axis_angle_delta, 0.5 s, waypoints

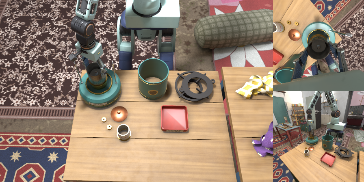R 364 -233 189, -1 0 -100, -49 -87 0, 81. Base. Camera 1042 11 1134, -51 -4 -86, -4 100 -3

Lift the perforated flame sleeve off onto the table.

position: 0.8 -0.3 8.3; rotation: -0.39 -0.89 -0.23 0.1; gripper: 7.4
base: 0.0 0.0 0.0
